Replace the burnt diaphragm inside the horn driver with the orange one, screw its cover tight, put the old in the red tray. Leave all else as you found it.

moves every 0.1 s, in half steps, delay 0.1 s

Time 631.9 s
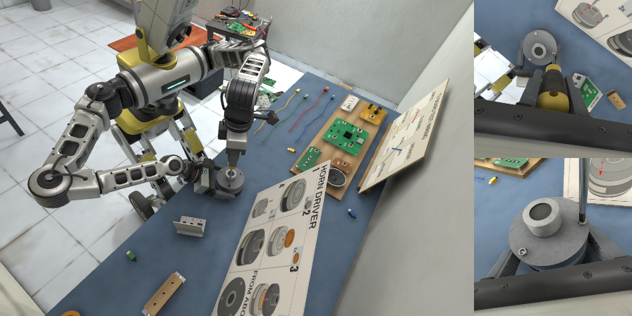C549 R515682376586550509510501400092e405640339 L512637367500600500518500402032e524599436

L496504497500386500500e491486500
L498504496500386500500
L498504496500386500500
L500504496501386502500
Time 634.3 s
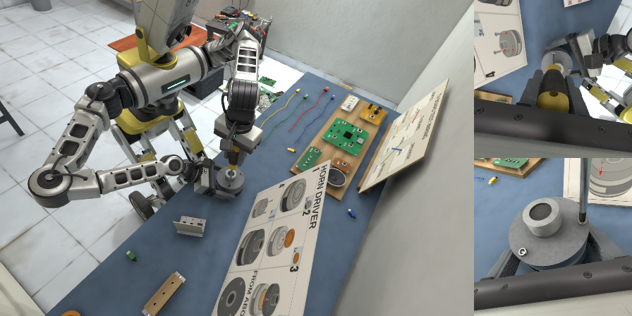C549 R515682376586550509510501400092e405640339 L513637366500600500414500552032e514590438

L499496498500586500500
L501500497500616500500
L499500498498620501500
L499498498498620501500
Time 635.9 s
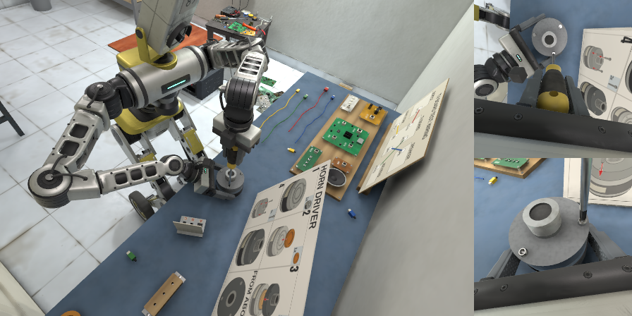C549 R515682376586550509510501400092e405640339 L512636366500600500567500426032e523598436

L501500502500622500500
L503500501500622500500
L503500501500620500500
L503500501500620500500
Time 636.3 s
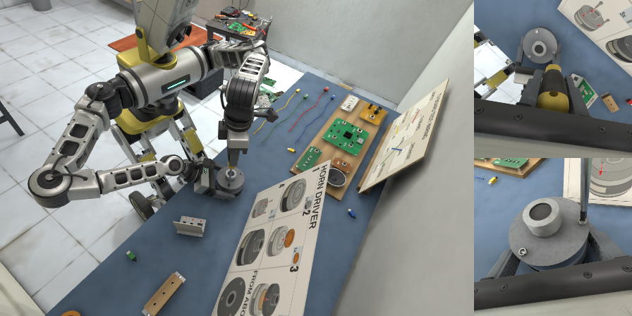C549 R515682376586550509510501400092e405640339 L512636367500600500483500401032e524600435

L503500501500614500500
L502504499500586500500
L502508499500544500500
L500508500500476500500
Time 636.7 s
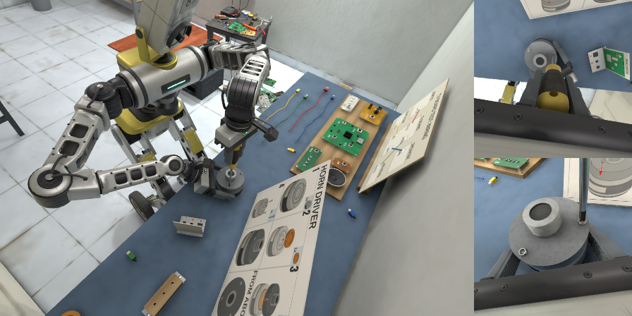C549 R515682376586550509510501400092e405640339 L512637367500600500429500429032e525602435

L498504501500414500500
L497504499503384501500
L497504499503378501500e491486504
L497504499500378500500
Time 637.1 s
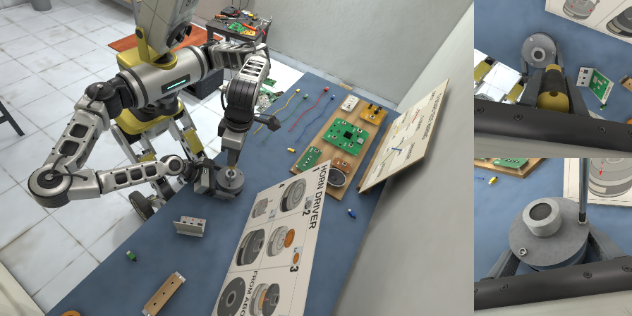C549 R515682376586550509510501400092e405640339 L512637367500600500496500400032e524600435

L497504499500380500500
L498504496501380502500
L498504496501378502500
L498504496500378500500
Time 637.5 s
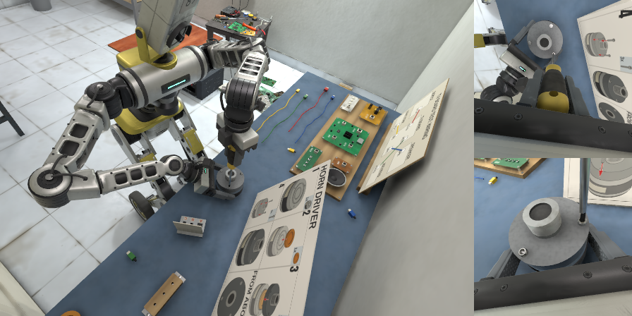C549 R515682376586550509510501400092e405640339 L512637367500600500575500434032e523598436

L498504496500380500500
L500504496500380500500
L500504496500380500500
L501504497500378500500
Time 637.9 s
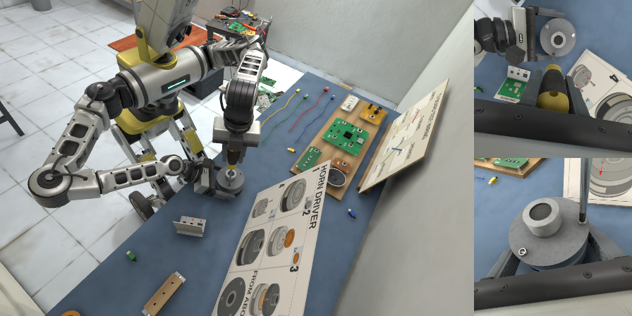C549 R515682376586550509510501400092e405640339 L512637366500600500600500507032e522597436

L501504497500378500500
L501504497500380500500e488486503
L501504497500380500500
L502504499500378500500
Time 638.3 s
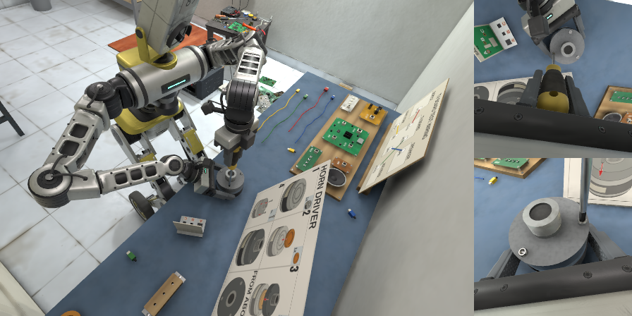C549 R515682376586550509510501400092e405640339 L512637366500600500548500588032e519594437

L502504499500378500500
L502504499500380500500
L502504499502380499500
L502504499502380499500
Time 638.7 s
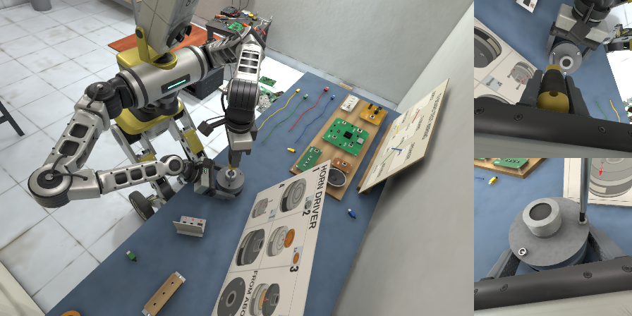C549 R515682376586550509510501400092e405640339 L512637366500600500461500592032e517592437

L501502502500386500500
L501498502500414500500
L500494500500454500500
L501494497500524500500
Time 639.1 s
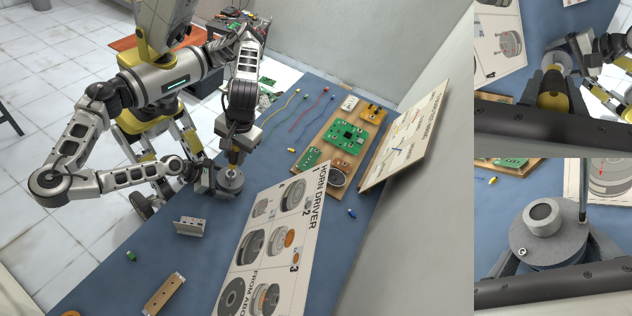C549 R515682376586550509510501400092e405640339 L513637366500600500414500552032e516590438

L501496497500588500500e501504497
L501500497500616500500
L499500498500620500500
L499500498500620500500
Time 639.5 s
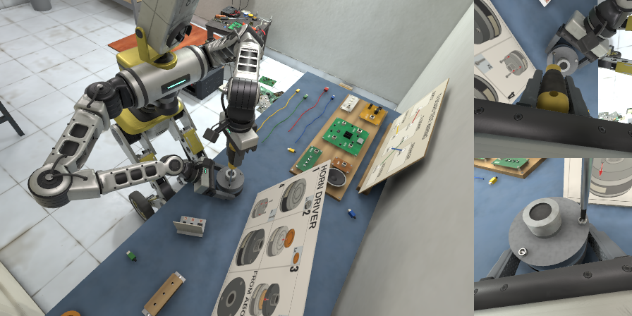C549 R515682376586550509510501400092e405640339 L512636366500600500462500593032e516591437

L499500498498620501500
L498500501498620501500
L498500501500620500500
L497500499500620500500
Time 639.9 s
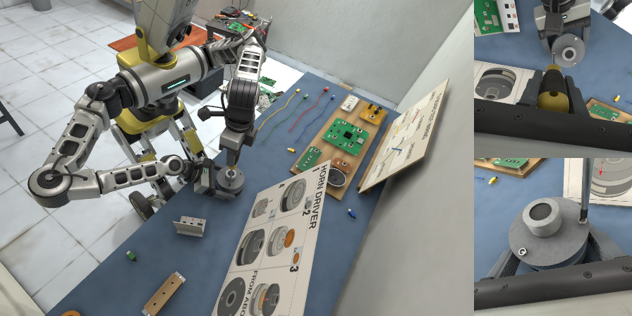C549 R515682376586550509510501400092e405640339 L512636366500600500558500581032e519594436

L497500499500620500500
L499500503500620500500
L499500503500620500500
L501500502498620501500e507504501
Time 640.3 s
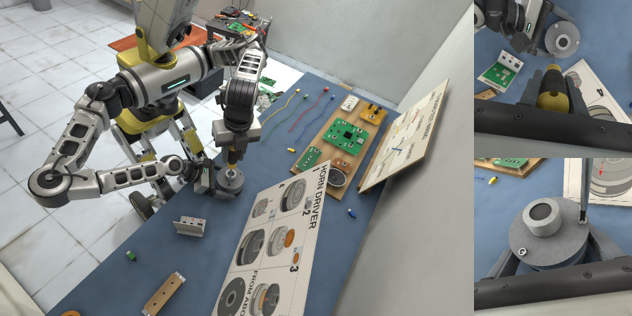C549 R515682376586550509510501400092e405640339 L512636366500600501599500517032e521596436

L501500502498620501500
L501500502500620500500
L499500503500620500500
L501500502500620500500
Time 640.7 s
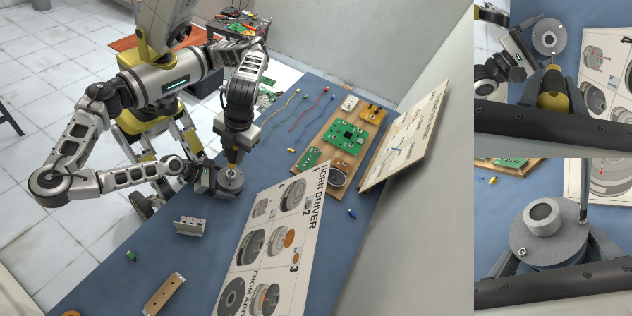C549 R515682376586550509510501400092e405640339 L512636367500600500567500426032e523598436

L503500501500622500500
L503500501500622500500
L503500501500620500500
L502500499500620500500
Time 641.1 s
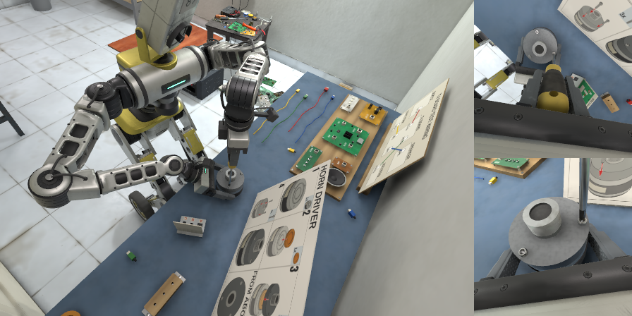C549 R515682376586550509510501400092e405640339 L512636367500600500483500401032e524601435

L502500499500612500500
L500500500500570500500
L500500500500526500500
hold
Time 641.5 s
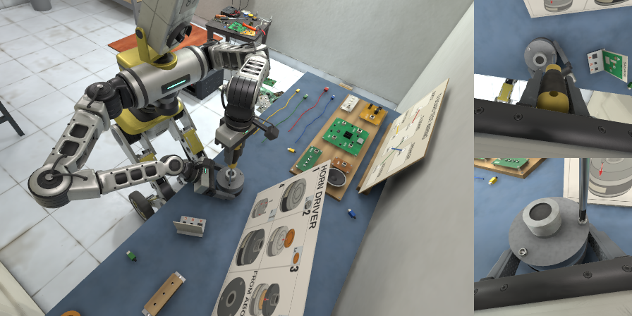C549 R515682376586550509510501400092e405640339 L512636367500600500435500424032e525602435

hold
L502504499500516500500
L502508499500520500500
L500508500500472500500e502494504
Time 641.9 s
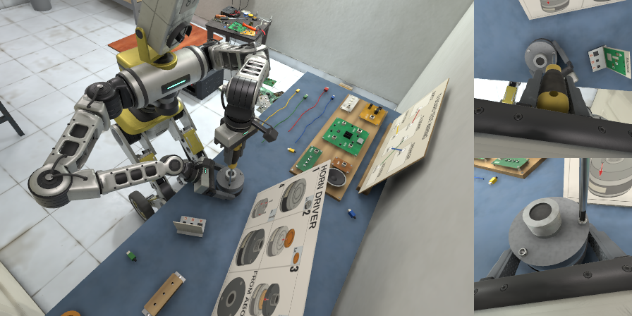C549 R515682376586550509510501400092e405640339 L512637367500600500430500429032e525602435

L498504501500414500500
L498504501501384502500
L497504499501378502500
L497504499503380501500
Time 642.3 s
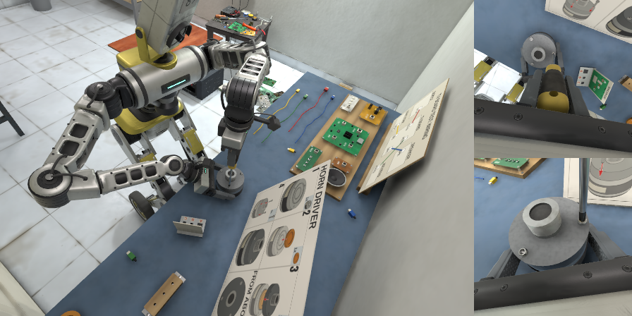C549 R515682376586550509510501400092e405640339 L512637367500600500485500401032e525601436

L496504497503380501500
L499504498501380502500
L499504498500380500500
L498504496500378500500e490486502
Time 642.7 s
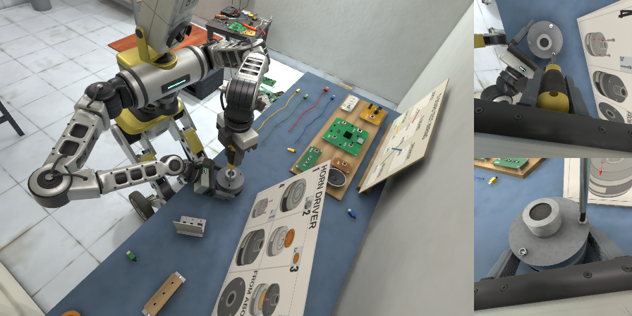C549 R515682376586550509510501400092e405640339 L512637367500600500567500426032e523599436

L498504496500378500500
L498504496500380500500
L500504496500380500500
L500504496500380500500
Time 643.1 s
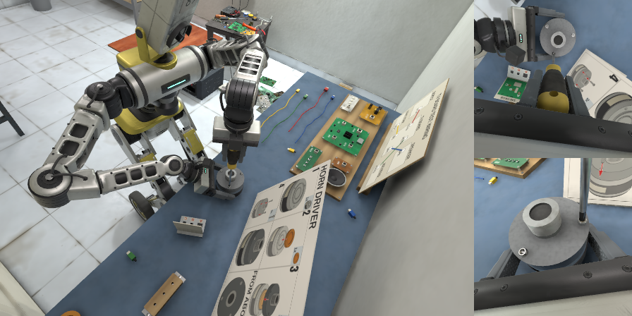C549 R515682376586550509510501400092e405640339 L512637366500600500600500506032e521597436

L501504497500380500500
L501504497500378500500
L503504496500378500500
L502504499500380500500
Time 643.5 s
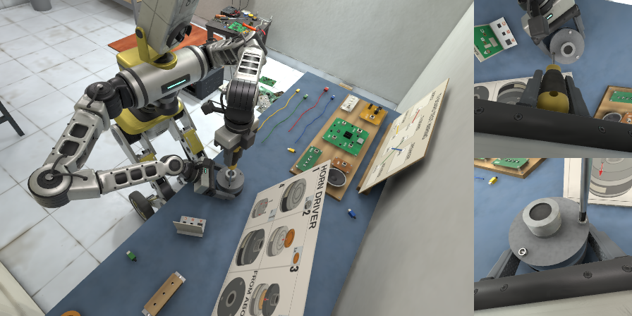C549 R515682376586550509510501400092e405640339 L512637366500600501547500588032e519595436

L502504499500380500500e489486505
L502504499500380500500
L502504499502380499500
L502504499502378499500
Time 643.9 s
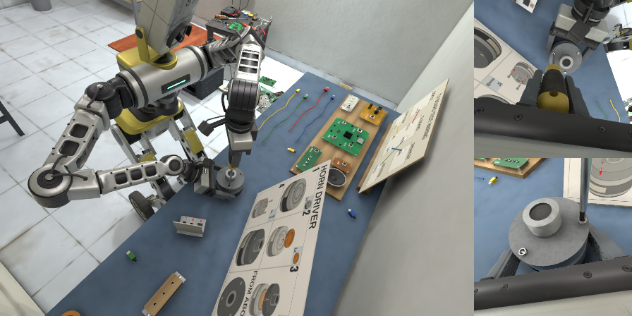C549 R515682376586550509510501400092e405640339 L512637366500600500472500596032e518592437

L501502502500384500500
L501498502500414500500
L500494500500456500500
L499494498500524500500
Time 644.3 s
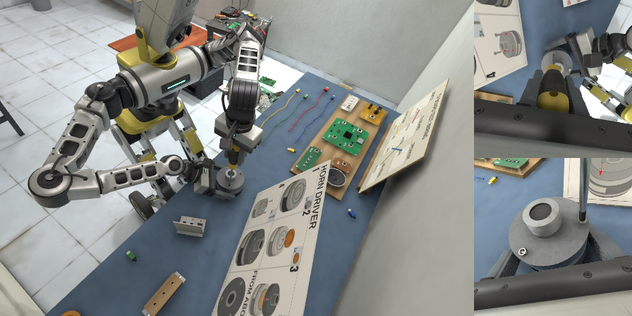C549 R515682376586550509510501400092e405640339 L513637366500600500415500553032e516590438

L499496498500586500500
L501500497500616500500
L501500497500620500500
L499500498500620500500e505508497
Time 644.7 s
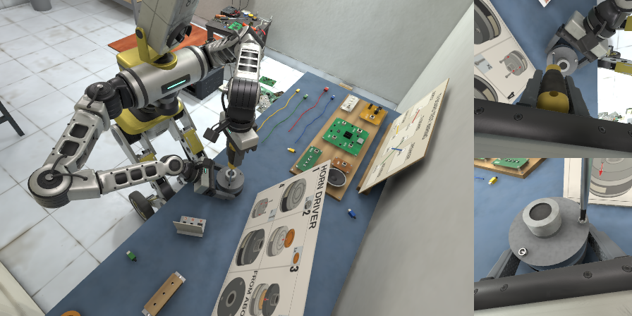C549 R515682376586550509510501400092e405640339 L512636366500600501473499596032e517593437

L499500498498620501500
L498500501498620501500
L498500501500620500500
L497500499499620498500
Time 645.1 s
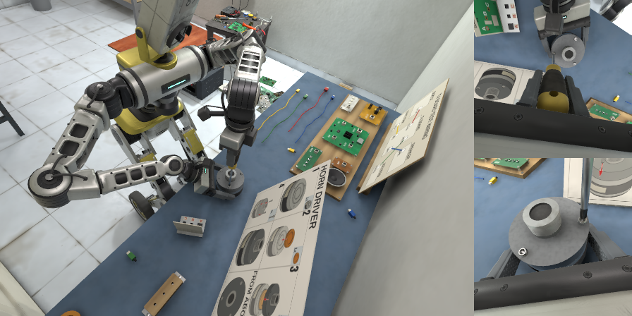C549 R515682376586550509510501400092e405640339 L512636366500600500558500581032e519594436

L497500499498620501500
L499500503498620501500
L499500503500620500500
L501500502500620500500e504506498
